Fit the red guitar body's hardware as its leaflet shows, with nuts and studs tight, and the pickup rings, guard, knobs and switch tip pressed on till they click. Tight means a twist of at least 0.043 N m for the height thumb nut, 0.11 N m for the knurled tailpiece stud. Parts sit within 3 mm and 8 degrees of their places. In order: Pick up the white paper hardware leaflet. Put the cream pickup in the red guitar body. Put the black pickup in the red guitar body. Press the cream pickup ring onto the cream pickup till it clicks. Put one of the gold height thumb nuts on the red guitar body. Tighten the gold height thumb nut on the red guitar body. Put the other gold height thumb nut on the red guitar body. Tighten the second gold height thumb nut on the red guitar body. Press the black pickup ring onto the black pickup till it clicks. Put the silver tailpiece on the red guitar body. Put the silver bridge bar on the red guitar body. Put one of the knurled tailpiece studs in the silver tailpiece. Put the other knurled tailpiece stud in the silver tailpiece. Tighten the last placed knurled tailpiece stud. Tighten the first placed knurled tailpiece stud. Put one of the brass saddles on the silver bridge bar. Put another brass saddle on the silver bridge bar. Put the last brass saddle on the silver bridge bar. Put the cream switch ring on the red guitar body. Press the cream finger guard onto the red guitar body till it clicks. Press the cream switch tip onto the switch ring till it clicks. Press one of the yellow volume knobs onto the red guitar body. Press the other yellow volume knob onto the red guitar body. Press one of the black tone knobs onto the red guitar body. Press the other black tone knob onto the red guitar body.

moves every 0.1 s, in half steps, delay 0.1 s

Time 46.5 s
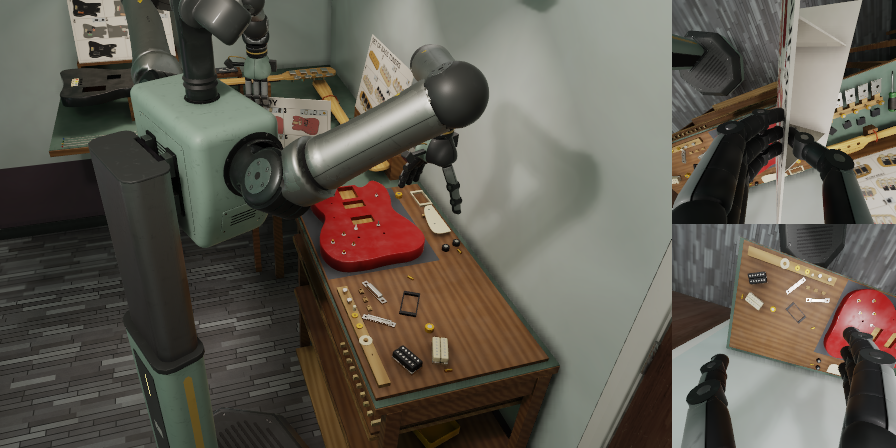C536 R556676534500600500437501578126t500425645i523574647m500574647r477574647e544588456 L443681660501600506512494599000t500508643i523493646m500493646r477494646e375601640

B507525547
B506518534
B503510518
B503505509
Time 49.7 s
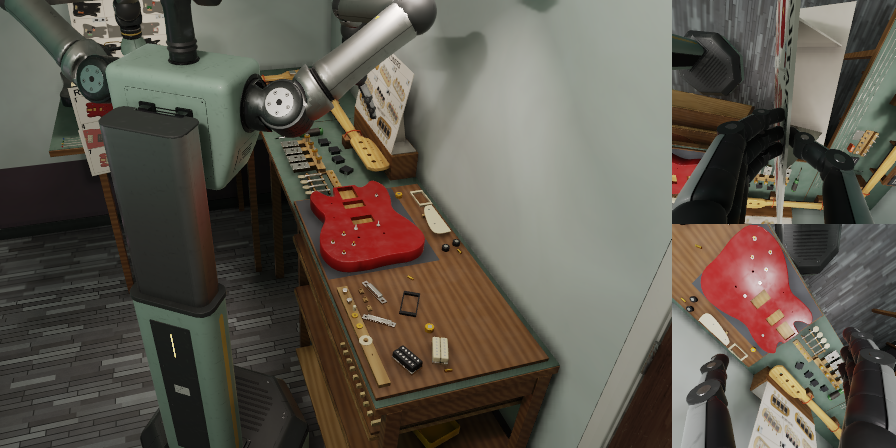C536 R514680645495600501404495529126t500425645i523574647m500574647r477574647e544591576 L350681691497600506457493590000t500509643i523493646m500493646r477494646e299601636

R518548495505490518500e537556483
R523556492506488520500e538564478
R527562487509490521500e538570470
R531570482510492522500e538574459
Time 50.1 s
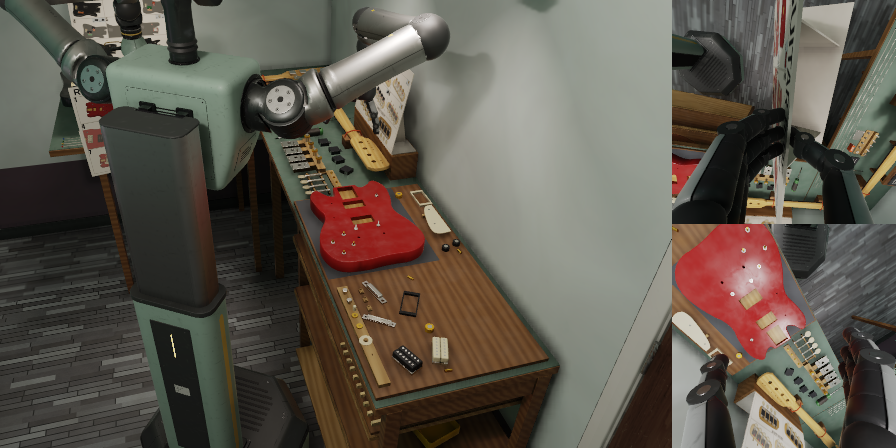C536 R518692645480598503404480520126t500425645i523574647m500574647r477574647e552603573 L350681691497600506457493590000t500509644i523493646m500494646r477494646e299601636

R539576475511492521500e535580451
R543584467514492517500e529582445
R548590457514496515500e522580435
R552592444513498513500e516578425
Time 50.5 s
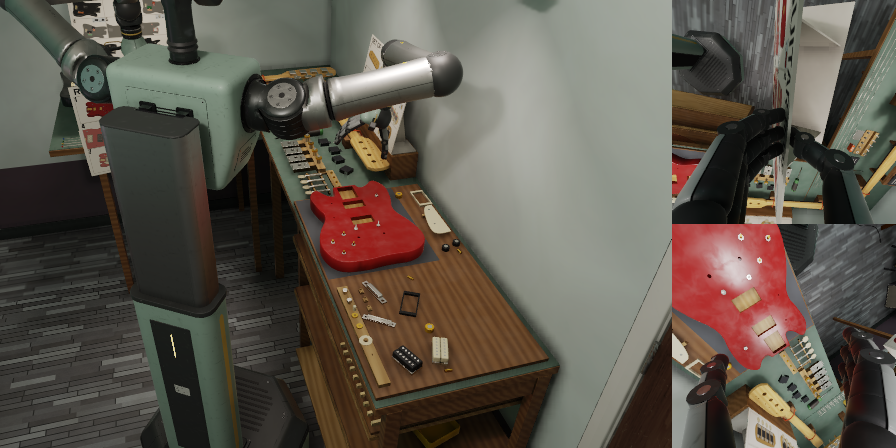C536 R526710639466593510407465512126t500425645i523574647m500574647r477574647e560620562 L350681691497600506457493590000t500509644i523493646m500494646r477494646e299601636

R557596430514500510500
R561598417513502506500
R561598400513504501500
R564598382509504496500
